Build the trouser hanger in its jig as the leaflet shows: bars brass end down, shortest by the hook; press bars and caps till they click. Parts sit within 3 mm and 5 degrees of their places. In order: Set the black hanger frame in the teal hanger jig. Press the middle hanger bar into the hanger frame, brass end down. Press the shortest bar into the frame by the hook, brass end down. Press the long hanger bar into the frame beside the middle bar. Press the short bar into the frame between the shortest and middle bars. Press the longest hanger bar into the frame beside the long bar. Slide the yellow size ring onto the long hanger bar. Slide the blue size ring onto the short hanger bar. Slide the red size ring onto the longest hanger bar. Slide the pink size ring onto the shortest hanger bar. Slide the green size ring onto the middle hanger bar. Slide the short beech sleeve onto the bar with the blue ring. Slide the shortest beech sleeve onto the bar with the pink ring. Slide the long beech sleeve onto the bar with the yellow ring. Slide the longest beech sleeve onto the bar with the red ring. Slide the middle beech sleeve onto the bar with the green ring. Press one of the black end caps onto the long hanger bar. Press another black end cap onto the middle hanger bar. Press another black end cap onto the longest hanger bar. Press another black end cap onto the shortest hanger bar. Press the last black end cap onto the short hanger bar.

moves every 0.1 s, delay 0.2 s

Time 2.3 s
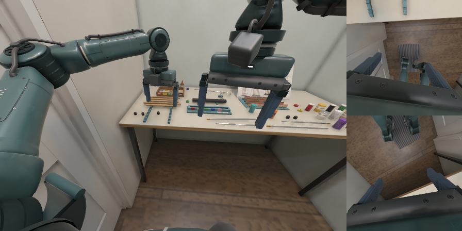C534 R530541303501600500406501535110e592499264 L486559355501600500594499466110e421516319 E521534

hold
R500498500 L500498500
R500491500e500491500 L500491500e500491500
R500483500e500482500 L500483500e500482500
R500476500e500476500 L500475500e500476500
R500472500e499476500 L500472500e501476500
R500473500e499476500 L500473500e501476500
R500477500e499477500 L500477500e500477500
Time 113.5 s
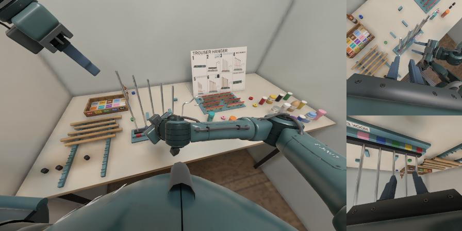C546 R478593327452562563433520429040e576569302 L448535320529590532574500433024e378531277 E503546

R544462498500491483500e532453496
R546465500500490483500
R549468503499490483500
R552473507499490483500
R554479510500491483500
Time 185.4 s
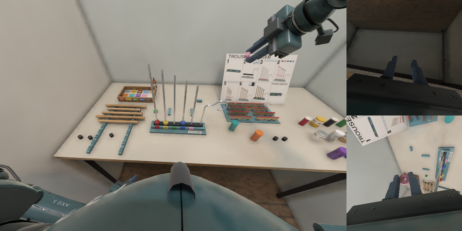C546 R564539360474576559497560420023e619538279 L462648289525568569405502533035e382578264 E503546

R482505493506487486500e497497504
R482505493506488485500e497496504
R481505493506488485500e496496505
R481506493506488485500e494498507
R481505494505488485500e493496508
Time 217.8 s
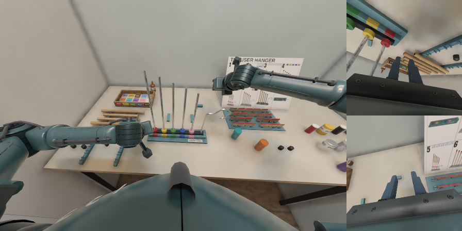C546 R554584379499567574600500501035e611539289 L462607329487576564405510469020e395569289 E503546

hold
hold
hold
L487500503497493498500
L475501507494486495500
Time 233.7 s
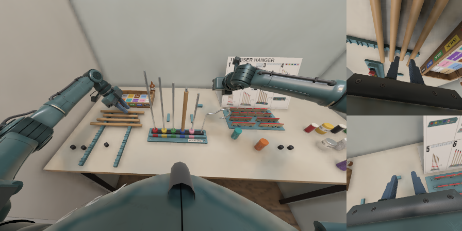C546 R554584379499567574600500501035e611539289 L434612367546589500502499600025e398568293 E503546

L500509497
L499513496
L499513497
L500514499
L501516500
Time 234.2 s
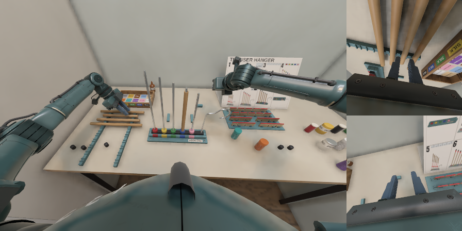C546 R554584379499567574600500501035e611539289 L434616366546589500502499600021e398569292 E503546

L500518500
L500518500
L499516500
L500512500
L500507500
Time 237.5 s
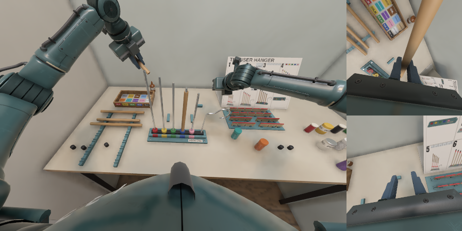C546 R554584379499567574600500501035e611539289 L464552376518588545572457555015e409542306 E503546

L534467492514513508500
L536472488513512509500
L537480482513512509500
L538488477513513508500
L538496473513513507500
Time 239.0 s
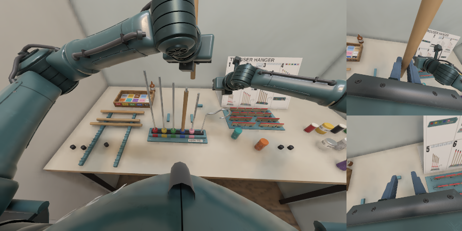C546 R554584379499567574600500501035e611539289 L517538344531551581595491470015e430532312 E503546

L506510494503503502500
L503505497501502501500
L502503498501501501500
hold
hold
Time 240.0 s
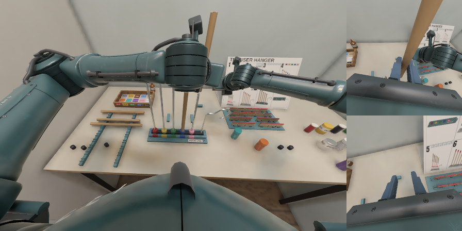C546 R554584379499567574600500501035e611539289 L523546338535546582592499461015e432534313 E503546

L500507500
L500509500
hold
hold
L500500500
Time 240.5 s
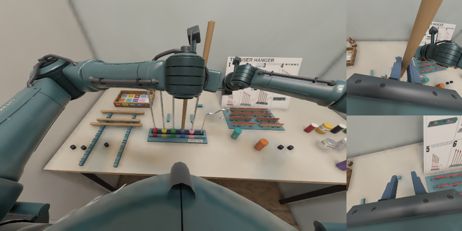C546 R554584379499567574600500501035e611539289 L523550338535546582592499461015e432537313 E503546

hold
L500503500
L500515500
L500529500
L500539500e498521499
L500545500e496521499
L500548499
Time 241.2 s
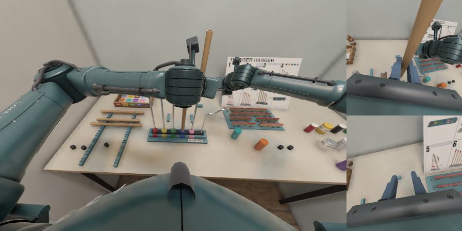C546 R554584379499567574600500501035e611539289 L523556338535546582592499461015e432541313 E503546

L500549500
L500548500499500500500
L500548499e499525495
L500548499e499523495
L500546499e500523494
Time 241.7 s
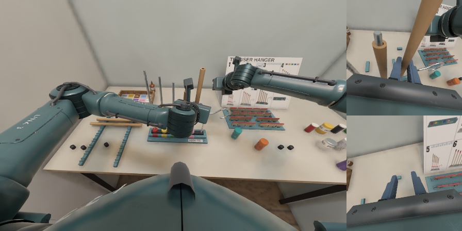C546 R554584379499567574600500501035e611539289 L523580338535546581592498461015e431554311 E503546

L500538500e500520494
L500527500e500515495
L500516499e500509497
L500509499e500504499
L500503500
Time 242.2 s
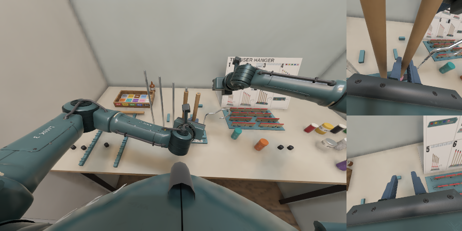C546 R554584379499567574600500501035e611539289 L523601338535547581592498461015e431565308 E503546

hold
hold
L500502500499500500510
hold
hold
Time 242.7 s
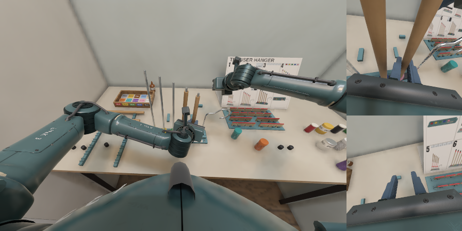C546 R554584379499567574600500501035e611539289 L523603338535546581592498461015e431566308 E503546

hold
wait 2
L498499497
L491496484500499500500
L482494471498497500500
L474495474494492501500e492502498
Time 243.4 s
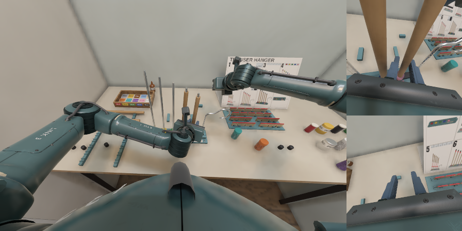C546 R554584379499567574600500501035e611539289 L523603338535547581592498461025e431566308 E503546

L467497485491486502500e492501498
L464499493489483501500e490502497
L463501496489483501500e487503496
L463501498489483500500e485502496
L464500499488484499500e484502494
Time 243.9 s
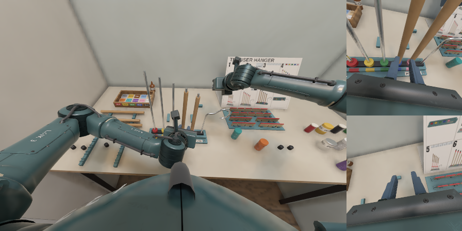C546 R554584379499567574600500501035e611539289 L509602328522556580597496477025e426567307 E503546

L464500499488484498500e481502493
L464500499489484498500e481500493
L464501498489484498500
L465501498488484497500
L465501499488484496500
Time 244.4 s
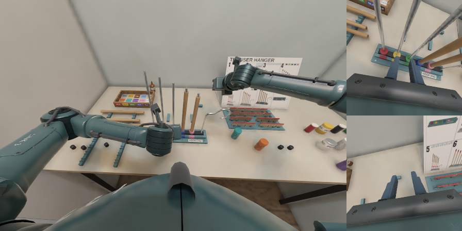C546 R554584379499567574600500501035e611539289 L491601326501572570599492507025e417568303 E503546

L465500499489484496500e475492491
L466500500489484496500e474485492
L467500502489484495500e473487489
L467501504489484494500e473492485
L467501505489485493500
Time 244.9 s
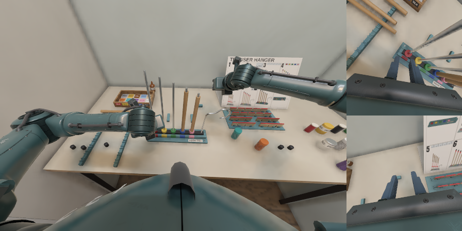C546 R554584379499567574600500501035e611539289 L473602325489585552592489536025e404566298 E503546

L469501508490485493500
L470501511490485492500
L473502514490485492500
L475502518490485491500
L480503522491485491500
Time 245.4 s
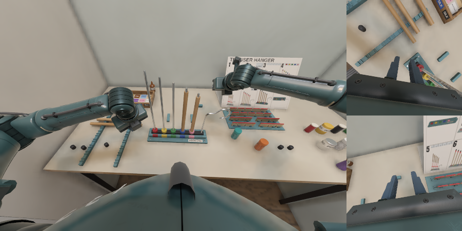C546 R554584379499567574600500501035e611539289 L456602329489594532577488562025e391563289 E503546

L484503525491486490500
L489504527491486490500
L494504529491486490500
L499504530492486489500
L501503532493486488500
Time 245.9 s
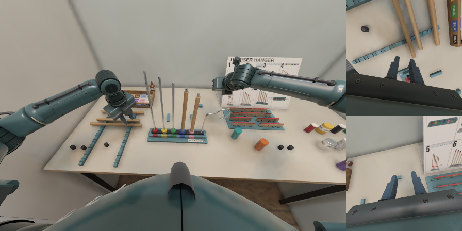C546 R554584379499567574600500501035e611539289 L446603340500599514556489582025e389562286 E503546

L502504531493486488500e514499513
L503504531493486488500e516500514
L504503532494486488500
L504504533494487488500
L504505532494487487500
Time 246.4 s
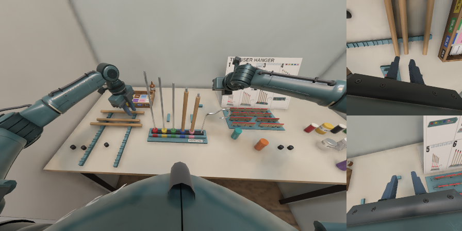C546 R554584379499567574600500501035e611539289 L446605356519598502531492595025e396563293 E503546

L504508531495487487500
L503514526496488488500
L502520518497490491500
L501516509498494495500
hold
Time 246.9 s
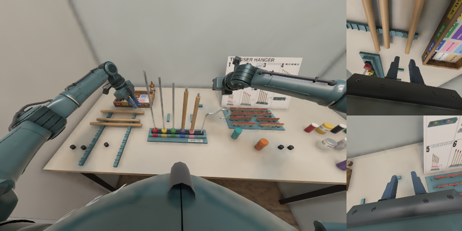C546 R554584379499567574600500501035e611539289 L448609373541591499507498600025e407564300 E503546

hold
hold
L499506498500500500496
L500512496
L500514496
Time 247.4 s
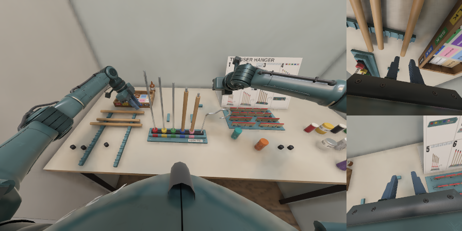C546 R554584379499567574600500501035e611539289 L448612375545589500502499600025e410565301 E503546

L500513499
L500514500
L500518500
L500519500
L500517500
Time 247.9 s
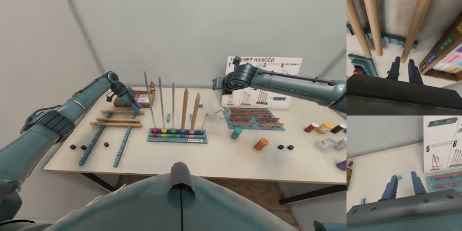C546 R554584379499567574600500501035e611539289 L448619374546589500502499600021e410568300 E503546

L500513500
L500510500
L500506500
hold
hold
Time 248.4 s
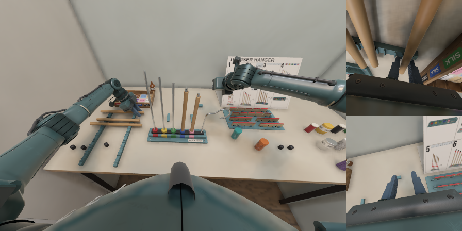C546 R554584379499567574600500501035e611539289 L448626374546589500502499600020e412571300 E503546

L500502500500500500479
L500501500
L500500500
hold
hold
L500497500
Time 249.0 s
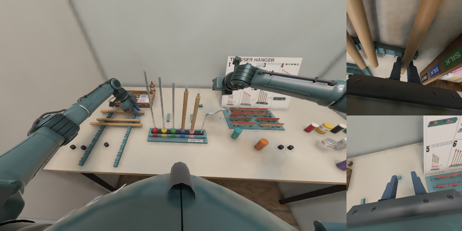C546 R554584379499567574600500501035e611539289 L448626374546589500502499600015e412571300 E503546

L500481500
L500463501
L499456504502502502500
L499462506505505504500
L499472507508508507500
L499481506511511508500
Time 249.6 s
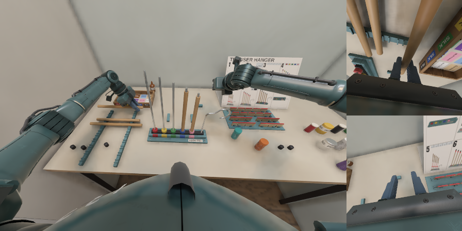C546 R554584379499567574600500501035e611539289 L448615375545589501503498600015e410567300 E503546

L498486507512512509500
L498487508512512509500
L498487509512512509500
L499489511513512509500
L499495514513512509500
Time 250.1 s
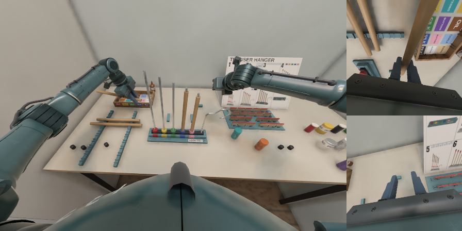C546 R554584379499567574600500501035e611539289 L447604378532594511522481596015e408562301 E503546

L499501516512512510500
L499506515512512510500
L499508513512511509500
L499507507508507505500
L499503503
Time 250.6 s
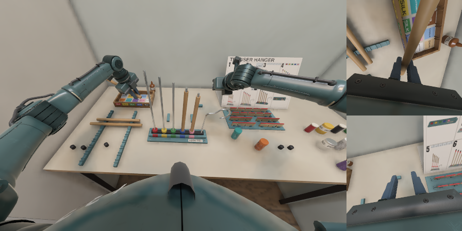C546 R554584379499567574600500501035e611539289 L446602385520595526547468582015e408561302 E503546

hold
hold
hold
B494505500
B485513501
B476522502
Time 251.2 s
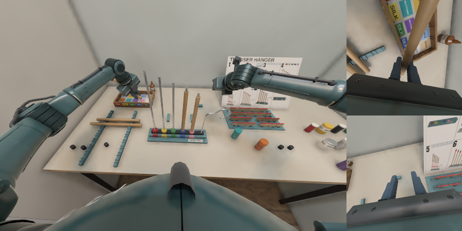C546 R554584379499567574600500501035e611539289 L446604387517593531553464577015e407562301 E503546

B473525502
B475524502
B481517501
hold
hold
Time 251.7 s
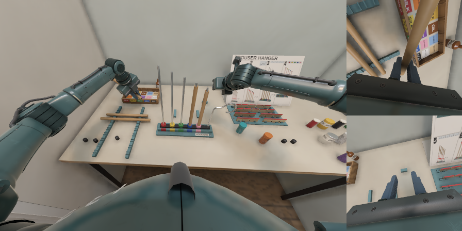C546 R555584379499567574600500501035e611539289 L446604387517593531553464577015e408562301 E503546

hold
hold
hold
hold
hold
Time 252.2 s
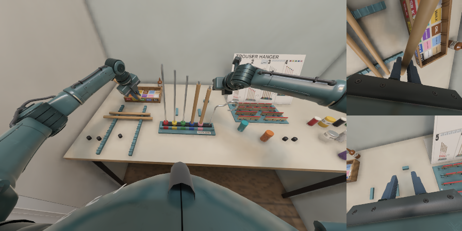C546 R554584379499567574600500501035e611539289 L446604387517593531553465577015e407562301 E503546

L507484496505505501500
L514468492510511503500
L517458489512513504500
L518458489512513505500
L518458490512513505500
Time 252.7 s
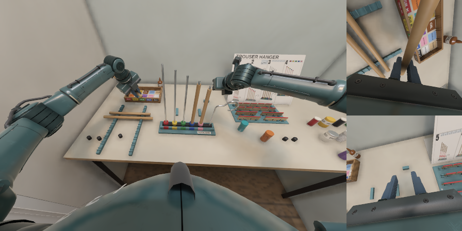C546 R554584379499567574600500501035e611539289 L449598385518591536559461570015e405561300 E503546

L519458490512513505500
L518458489513513506500e494485500
L518458489513513507500
L519459489513512507500
L520459489512512507500
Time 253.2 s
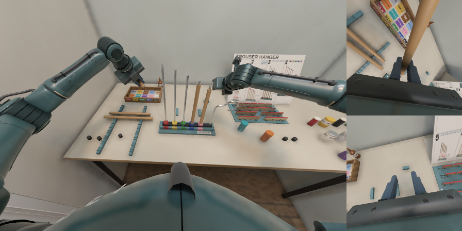C546 R554584379499567574600500501035e611539289 L458576380519584551577455545015e400555299 E503546

L521459488513512508500
L522460486513511508500
L523462485513510509500
L525464484513510509500
L527466483513510510500e510480507
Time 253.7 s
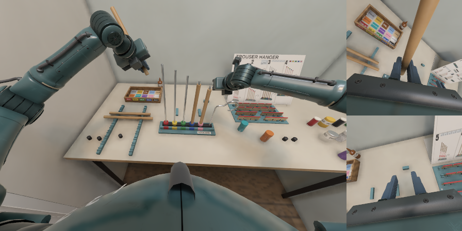C546 R554584379499567574600500501035e611539289 L469555373521573565590460517015e401548301 E503546

L529469481513510510500
L532474479513509510500
L534480477513509510500
L536485476513508511500
L535489476513507511500
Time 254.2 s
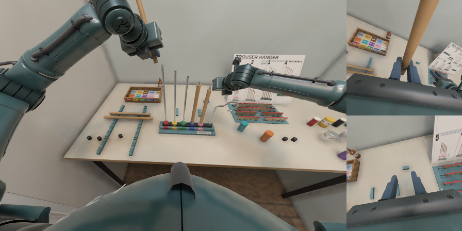C546 R554584379499567574600500501035e611539289 L483539364521560577597476492015e407539305 E503546

L529497480510505509500
L519504487507504507500
L512507492505503505500
L508506495503502503500
L505504497
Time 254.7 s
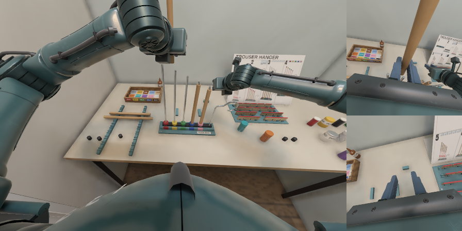C546 R554584379499567574600500501035e611539289 L499535354521548585598496479015e417535309 E503546

L503502498501501501500
hold
hold
hold
L499503500
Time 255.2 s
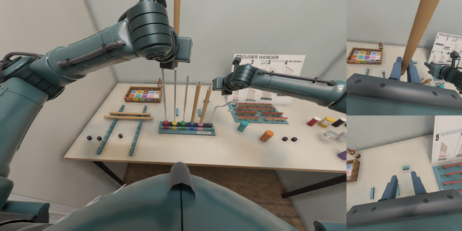C546 R554584379499567574600500501035e611539289 L502537352521545587597500476015e419535309 E503546

L499506500499499499500e497499499
L500508500e498502500
L500507500e499503500
L500507500
L499509500
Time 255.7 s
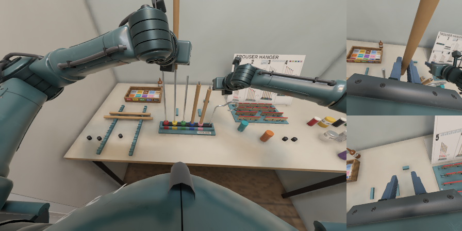C546 R554584379499567574600500501035e611540289 L501540352521546586597499477015e418536309 E503546

L500507500
hold
hold
hold
L500501501
L500496501
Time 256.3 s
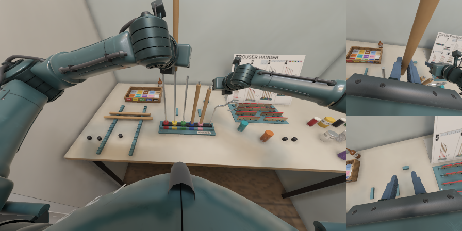C546 R554584379499567574600500501035e611539289 L501540352521544587597498477015e418537309 E503546

L500493501
L500493500
hold
L500499500
hold
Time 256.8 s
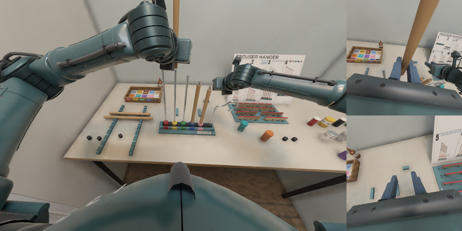C546 R554584379499567574600500501035e611539289 L501538352521546586597499477015e418535309 E503546

hold
L500501499
L500502498
L500504498
L500506499
L500508500
L500509501
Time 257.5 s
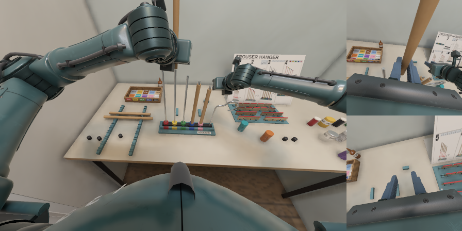C546 R554584379499567574600500501035e611539289 L501538351521546586597499477015e418535309 E503546

L500507500
hold
hold
hold
L500501501
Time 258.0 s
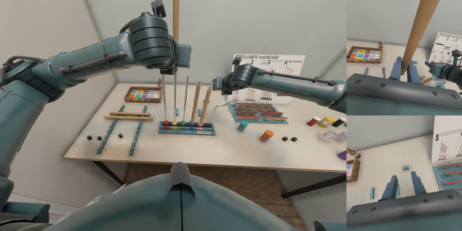C546 R554584379499567574600500501035e611539289 L501540351521544587597499477015e418537310 E503546

L500495501
L500493501
L500493500
L500497500
hold
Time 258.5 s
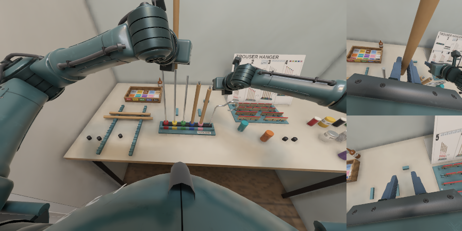C546 R554584379499567574600500501035e611539289 L501538351521546586597499477015e419536309 E503546

hold
hold
L500501501504500500500
L501503502506500499500
L500505502505500499500
L500506501
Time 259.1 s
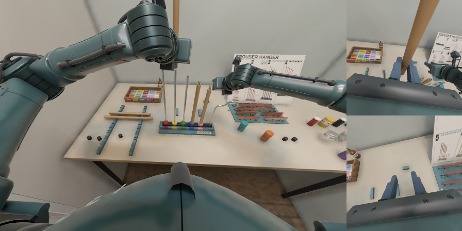C546 R554584379499567574600500501035e611539289 L501538351521544587597499477015e419536309 E503546

L500508500
L500509500e496500499
Le498499499
hold
hold
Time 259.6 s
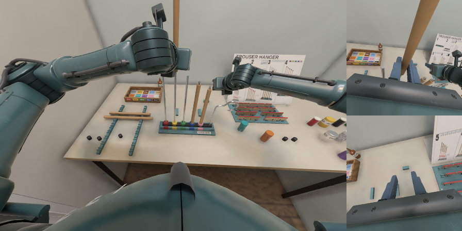C546 R554584379499567574600500501035e611539289 L502541352521540589597500477015e417537309 E503546

L500500500
L500503500
L500515500
L500530500
L500543500
